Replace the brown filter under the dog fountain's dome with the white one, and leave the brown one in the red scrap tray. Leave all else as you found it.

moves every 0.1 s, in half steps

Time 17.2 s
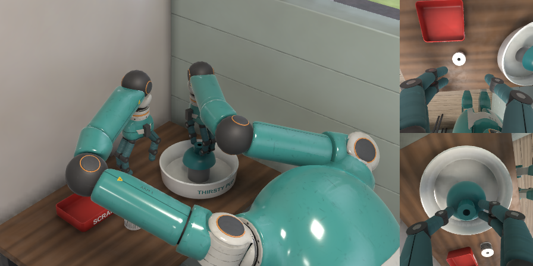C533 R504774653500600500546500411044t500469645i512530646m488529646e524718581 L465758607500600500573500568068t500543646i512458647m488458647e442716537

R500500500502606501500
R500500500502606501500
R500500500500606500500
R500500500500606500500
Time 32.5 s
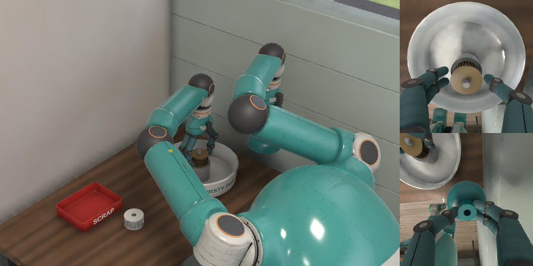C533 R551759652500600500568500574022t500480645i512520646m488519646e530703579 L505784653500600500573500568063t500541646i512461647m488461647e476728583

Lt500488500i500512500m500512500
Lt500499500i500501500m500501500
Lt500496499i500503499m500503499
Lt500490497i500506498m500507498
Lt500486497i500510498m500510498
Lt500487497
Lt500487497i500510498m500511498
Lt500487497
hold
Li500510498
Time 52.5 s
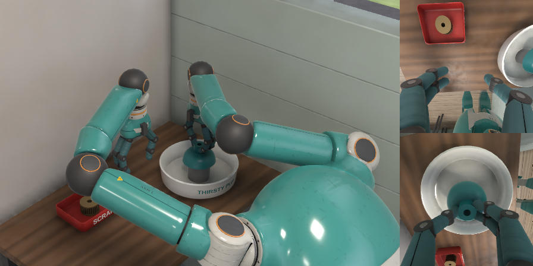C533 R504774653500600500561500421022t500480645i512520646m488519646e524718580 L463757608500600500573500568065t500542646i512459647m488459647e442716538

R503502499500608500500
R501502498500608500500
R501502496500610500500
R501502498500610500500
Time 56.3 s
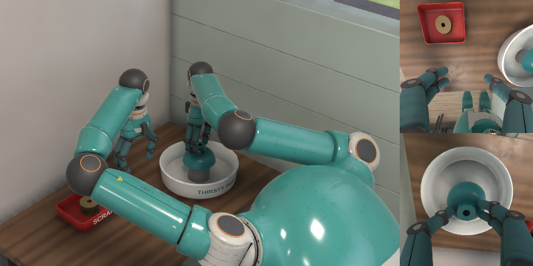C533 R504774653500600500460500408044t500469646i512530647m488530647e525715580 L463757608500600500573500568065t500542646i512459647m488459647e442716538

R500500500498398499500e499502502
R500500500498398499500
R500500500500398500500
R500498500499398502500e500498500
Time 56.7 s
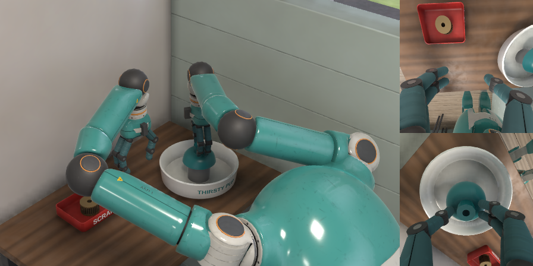C533 R504774653500600500536500407044t500469646i512530647m488530647e525714580 L463757608500600500573500568065t500542646i512459647m488459647e442717538

R500500500498398499500e496510500
R500502500500398500500
R500502500500398500500
R500500500498398499500e501498503
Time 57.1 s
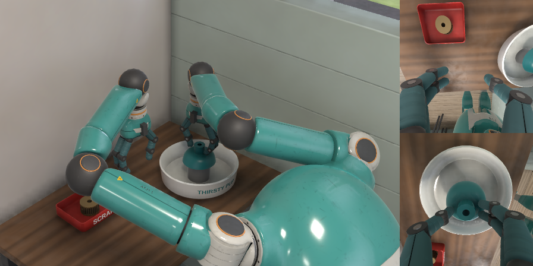C533 R504774653500600500591500458044t500469646i512530647m488530647e525714580 L463757608500600500573500568065t500542646i512459647m488459647e442716538

R500498500498398499500e500502500
R500500500500400500500
R500500500500408500500
R500500500500420500500e497506501
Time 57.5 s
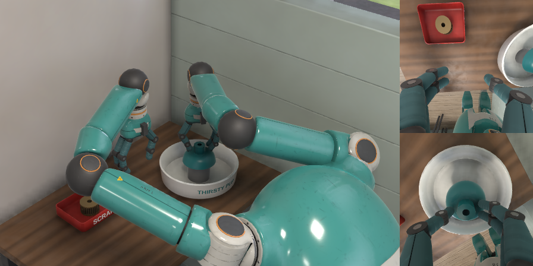C533 R504774653500600500595499530044t500469646i512530647m488530647e525714581 L463757608500600500573500568065t500542646i512459647m488459647e442716538

R500500500499442502500
R500500500500464500500t500505500i500496500m500496500
R500498500500482500500t500512500i500488500m500488500
R500500500500492500500t500512500i500488500m500488500
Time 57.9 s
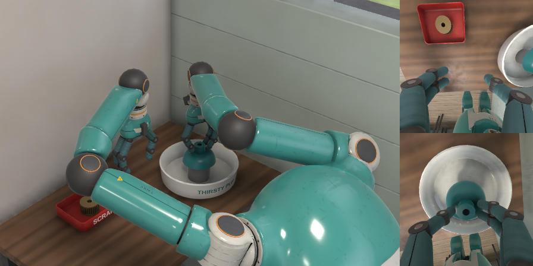C533 R504774653500600500581500558035t500473646i512526647m488526647e525715580 L463757608500600500573500568065t500542646i512459647m488459647e442717538

Rt500511500i500488500m500488500
R500500500500502500500t500504498i500499499m500499499
R500502500500510500500t500513494i500493496m500494496
R500504500500520500500t500522489i500486493m500487493
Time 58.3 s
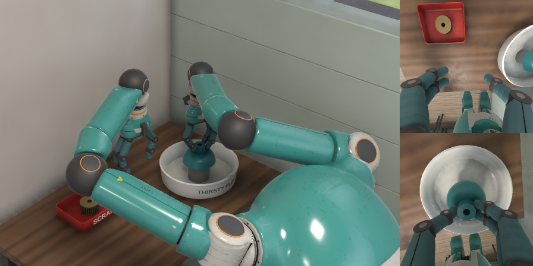C533 R504774653500600500582500557025t500478646i512521646m488520646e525715580 L463757608500600500573500568065t500542646i512459647m488459647e442717538

R502502501500540500500t500522489i500484493m500485494
R502500501500562500500t500523490i500482494m500484495
R502500501500584500500
R502500501500600500500
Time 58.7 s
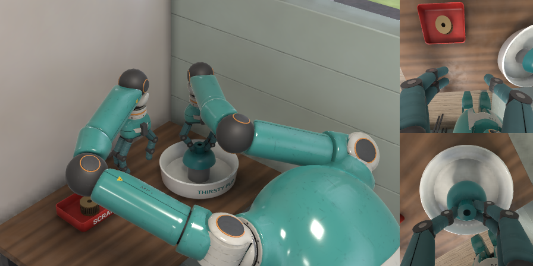C533 R504774653500600500599500516023t500480645i512520646m488519645e524717580 L463757608500600500573500568065t500542646i512459647m488459647e442717538

R502500501500606500500
R502500501500608500500
R502500501500610500500
R503500499500610500500
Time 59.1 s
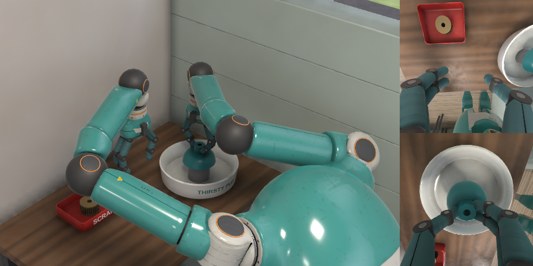C533 R504775653500600500580500440023t500479645i512519646m488519646e524718580 L463757608500600500573500568065t500542646i512459647m488459647e442717538

R503500499500608500500
R503500499500608500500
R503500499500608500500
R503500499500608500500
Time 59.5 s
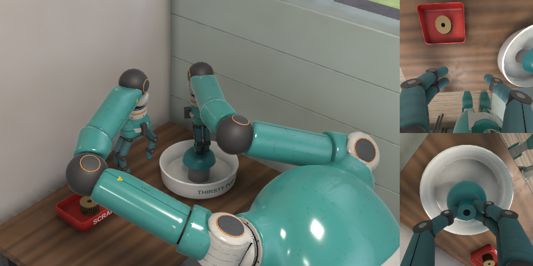C533 R504775653500600500512500401023t500479645i512519646m488519646e524718580 L463757608500600500573500568065t500542646i512459647m488459647e442717538

R501500498500610500500
R501500498500610500500
R501500498500608500500
R501500498500608500500
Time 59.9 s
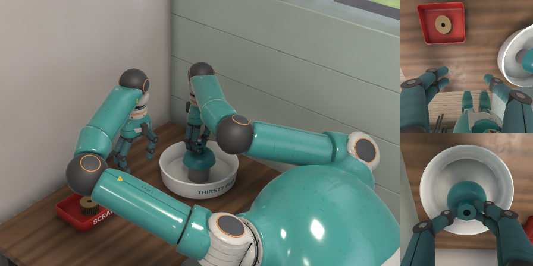C533 R504775653500600500436500423023t500479645i512519646m488519646e524718580 L463757608500600500573500568065t500542646i512459647m488459647e442717538

R501500498500608500500
R501500498500608500500
R499500497501608498500
R499500497501608498500
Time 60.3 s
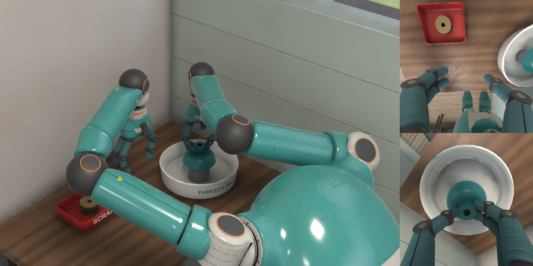C533 R504775653500600500400500494023t500479645i512519646m488519646e524718580 L463757608500600500573500568065t500542646i512459647m488459647e442717538

R498500499500608500500
R498500499502606501500
R498500499502596501500
R500500500500584500500
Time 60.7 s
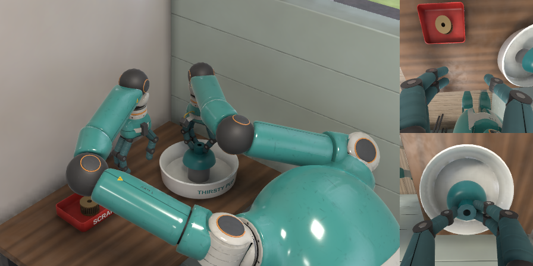C533 R504775653500600500425500566023t500479645i512519646m488519646e524718580 L463757608500600500573500568065t500542646i512459647m488459647e442717538

R500500500500564500500
R498500499500544500500
R500500500500524500500
hold
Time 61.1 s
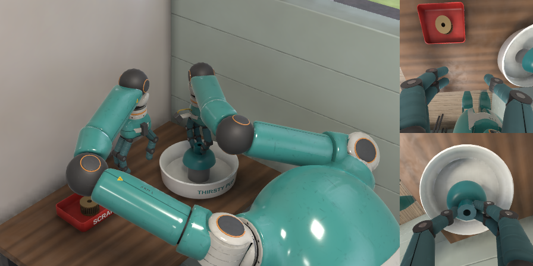C533 R504775653500600500453500588023t500479645i512519646m488519646e524718580 L463757608500600500573500568065t500542646i512459647m488459647e442717538

hold
Rt500518493i500487495m500488496
R499498502500498500500t500506498i500495499m500496499
R499498502500494500500t500499500i500501500m500501500
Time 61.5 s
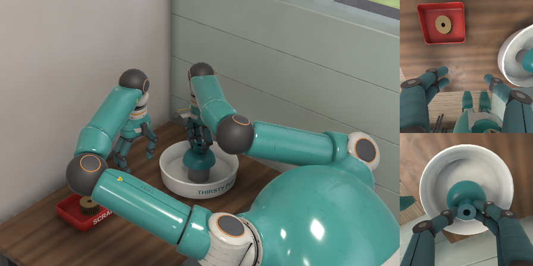C533 R504775653500600500452500588024t500478645i512520646m488519646e524718580 L463757608500600500573500568065t500542646i512459647m488459647e442717538

R500498500500490500500t500498500i500502500m500502500
R500498500500480500500t500498500i500503500m500503500e503488503
R500500500500466500500t500497500i500504500m500504500
R500500500498438499500t500492500i500508500m500509500
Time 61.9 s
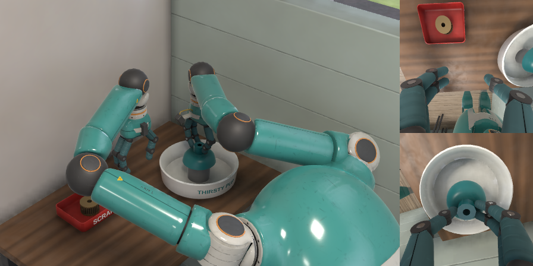C533 R504774653500600500434500575031t500475645i512524646m488523646e524716580 L463757608500600500573500568065t500542646i512459647m488459647e442716538

R500502500499412497500e503490503
R500500500500400500500t500496500
R500500500500398500500e500504496
R500498500500398500500
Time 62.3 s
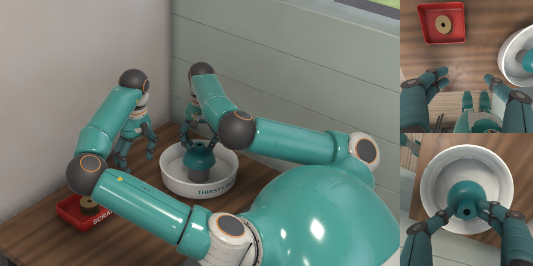C533 R504774653500600500401500511043t500469645i512530646m488530646e525715580 L463757608500600500573500568065t500542646i512459647m488459647e442717538

R498500499498398499500
R500500500498398499500e499502502
R500500500500396500500
R500500500500398500500
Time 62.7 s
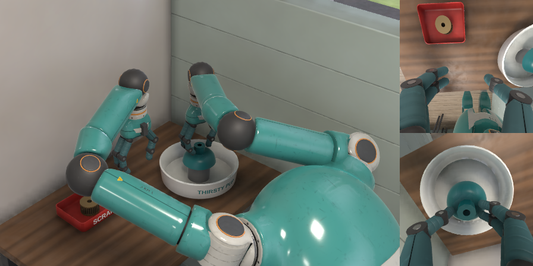C533 R504774653500600500422500438044t500469645i512530646m488530646e525715580 L463757608500600500573500568065t500542646i512459647m488459647e442717538

R500500500500398500500e499500502
R500500500498398499500
R500500500498398499500
R500500500500398500500e499504497
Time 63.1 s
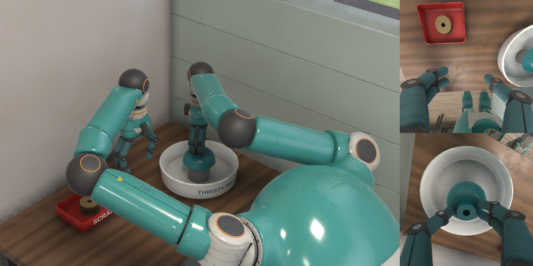C533 R504774653500600500487500401044t500469645i512530646m488530646e525714581 L463757608500600500573500568065t500542646i512459647m488459647e442717538

R500500500500398500500
R500500500500398500500
R500500500500396500500
R500500500498398499500e499506497
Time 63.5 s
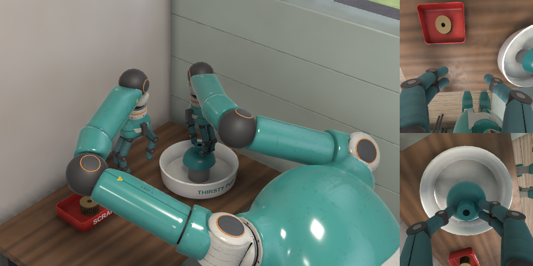C533 R504774653500600500560500420044t500469645i512530646m488530646e525714581 L463757608500600500573500568065t500542646i512459647m488459647e442716538

R500500500498398499500
R500502500498398499500
R500498500499398502500e499504497
R500500500499398502500
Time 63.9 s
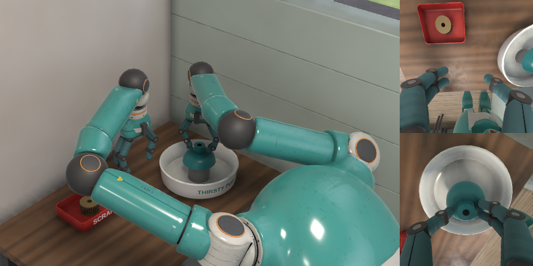C533 R504774653500600500599500485044t500469645i512530646m488530646e525715581 L463757608500600500573500568065t500542646i512459647m488459647e442716538

R500502500500398500500
R500500500500408500500
R500498500500420500500e498506499
R500500500500442500500
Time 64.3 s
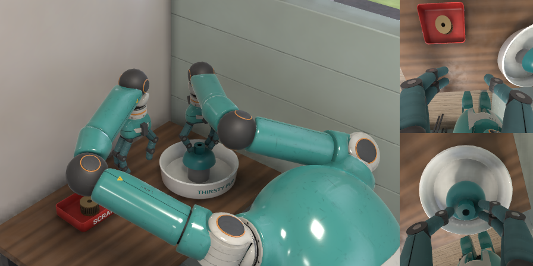C533 R504774653500600500588500548044t500469645i512530646m488530646e525715581 L463757608500600500573500568065t500542646i512459647m488459647e442716538

R500502500500464500500t500504500i500496500m500497500
R500500500500480500500t500512500i500489500m500489500
Ri500489500
Rt500512500i500489500m500489500
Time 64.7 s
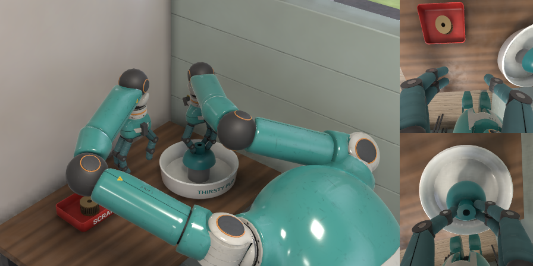C533 R504774653500600500581500559027t500477646i512521646m488521646e525715580 L463757608500600500573500568065t500542646i512459647m488459647e442716538

R500500500500502500500t500502499i500501500m500501500
R502500501500508500500t500510496i500495498m500495498
R502502501500520500500t500519491i500488495m500488495
R502502501500540500500t500524489i500484494m500484494
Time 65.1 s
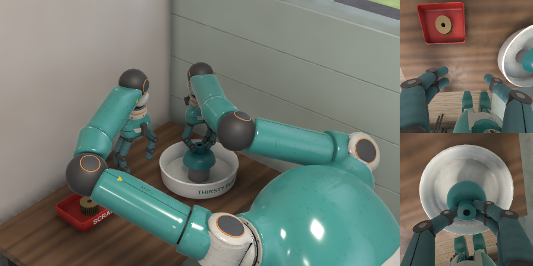C533 R504775653500600500587500550024t500479645i512519646m488520646e525715580 L463757608500600500573500568065t500542646i512459647m488459647e442717538

R502500501500562500500
R502500501500584500500t500524490i500483494m500483495
R502500501500600500500
R502500501501608498500
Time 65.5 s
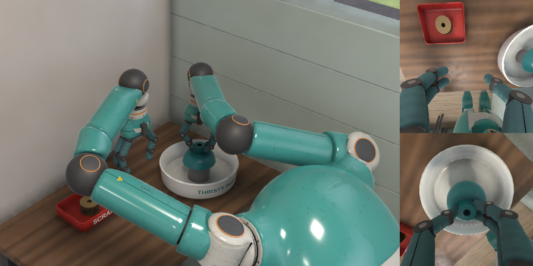C533 R504775653500600500599500487023t500479645i512519646m488519646e524718580 L463757608500600500573500568065t500542646i512459647m488459647e442716538

R502500501501610498500
R503500499500610500500
R503500499502608501500
R503500499500608500500
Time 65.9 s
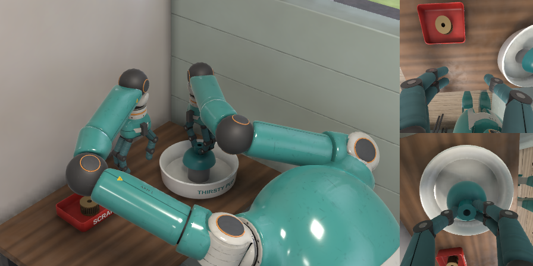C533 R504775653500600500559500419023t500479645i512519646m488519646e524718580 L463757608500600500573500568065t500542646i512459647m488459647e442716538

R503500499500610500500
R503500499500610500500
R503500499500610500500
R501500498500610500500
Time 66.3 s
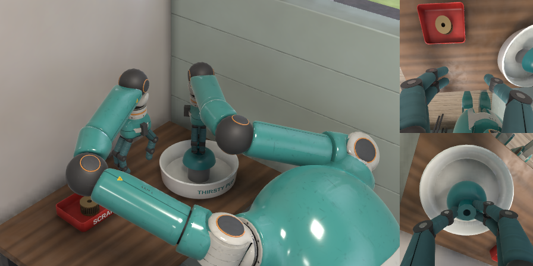C533 R504775653500600500481500402023t500479645i512519646m488519646e524718580 L463757608500600500573500568065t500542646i512459647m488459647e442717538

R501500498500608500500
R501500498500608500500
R501500498501608498500
R501500498501608498500
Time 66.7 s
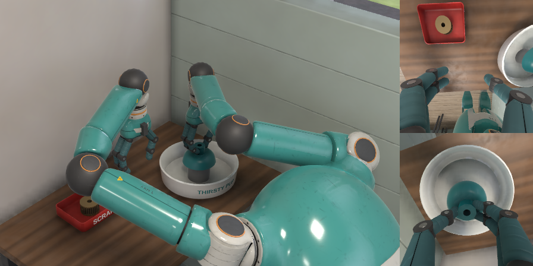C533 R504775653500600500416500446023t500479645i512519646m488519646e524718580 L463757608500600500573500568065t500542646i512459647m488459647e442716538

R501500498502608501500
R501500498502608501500
R498500499500608500500
R498500499500608500500
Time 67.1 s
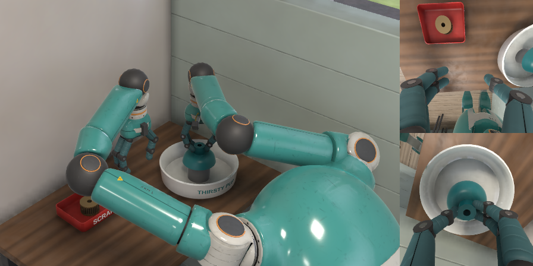C533 R504775653500600500403500525023t500479645i512519646m488519646e524718580 L463757608500600500573500568065t500542646i512459647m488459647e442716538

R498500499500606500500
R498500499500596500500
R500500500500584500500
R500500500500564500500
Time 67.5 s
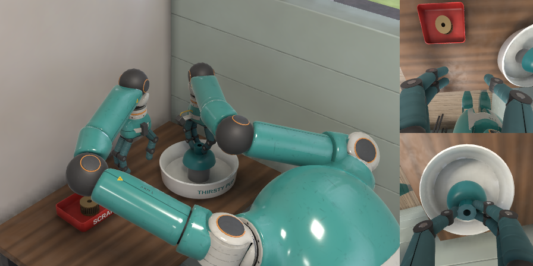C533 R504775653500600500440500580023t500479645i512519646m488519646e524718580 L463757608500600500573500568065t500542646i512459647m488459647e442717538

R500500500500544500500
R499500502500524500500
hold
hold
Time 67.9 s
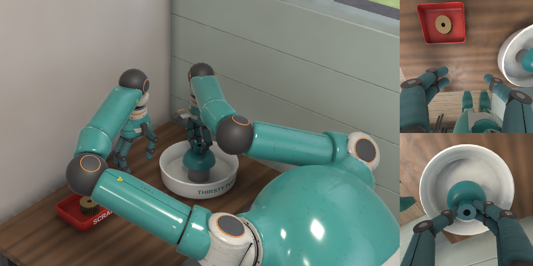C533 R504775653500600500453500588023t500479645i512519646m488519646e524718580 L463757608500600500573500568065t500542646i512459647m488459647e442717538

R499500502500498500500t500518493i500488496m500487496
Rt500506498i500496499m500496499
R500500500500496500500t500499500i500501500m500501500
R500498500500490500500t500498500i500502500m500502500e503488503
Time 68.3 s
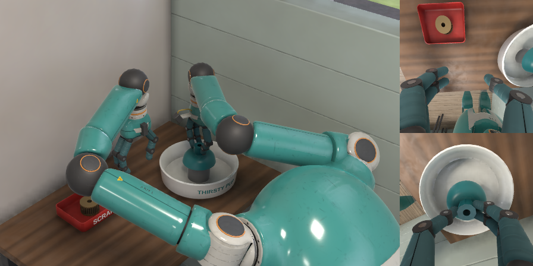C533 R504775653500600500451500587026t500477645i512520646m488521646e524718580 L463757608500600500573500568065t500542646i512459647m488459647e442716538

R500500500500480500500t500497500i500503500m500503500
R500500500500464500500t500497500i500504500m500504500
R500500500500436500500t500493500i500508500m500508500
R500500500500412500500e505484504
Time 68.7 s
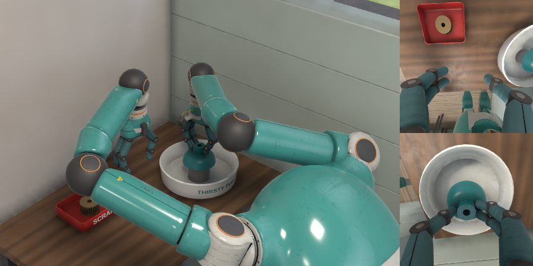C533 R504775653499600500422499563037t500472646i512526646m488527646e524716580 L463757608500600500573500568065t500542646i512459647m488459647e442717538

R500500500498402499500e503490503
R500498500499398497500i500503500
R500500500500398500500
R500500500500398500500e501498498
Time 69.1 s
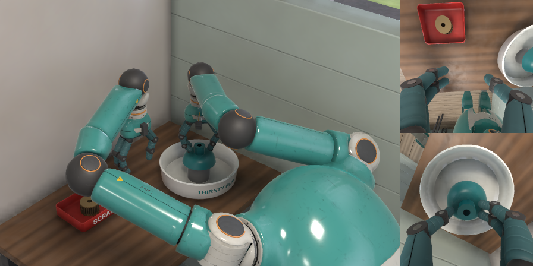C533 R504775653500600500400500492044t500469646i512530646m488530646e525714581 L463757608500600500573500568065t500542646i512459647m488459647e442717538

R500500500500398500500e496510499
R500500500498396499500
R500500500498398499500
R500500500500398500500e498506499
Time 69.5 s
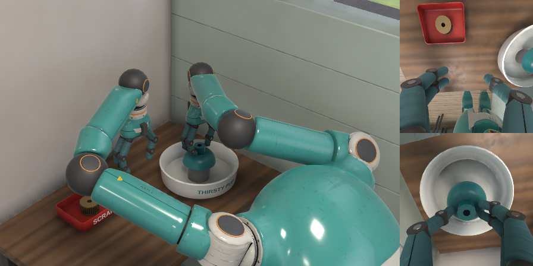C533 R504775653500600500435500424044t500469646i512530646m488530646e525714581 L463757608500600500573500568065t500542646i512459647m488459647e442716538

R500500500500398500500
R500500500500398500500
R500500500500398500500
R500500500498398499500e499502502
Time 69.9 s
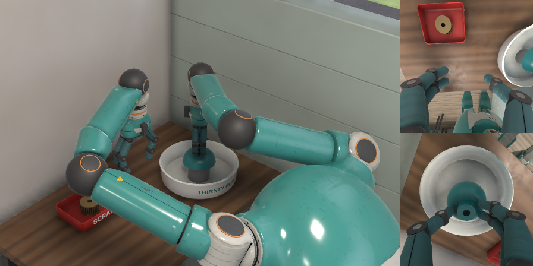C533 R504775653500600500506500400044t500469646i512530646m488530646e525714580 L463757608500600500573500568065t500542646i512459647m488459647e442716538

R500500500498398499500
R500500500500396500500
R500498500500396500500e499504497
R500500500498398499500
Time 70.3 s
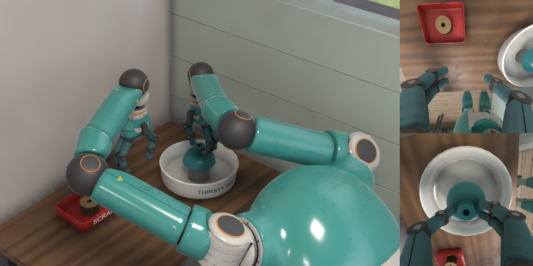C533 R504775653500600500575500433044t500469646i512530646m488530646e525715581 L463757608500600500573500568065t500542646i512459647m488459647e442717538

R500502500498398499500
R500500500499398502500e499504497
R500500500499398502500
R500500500500400500500
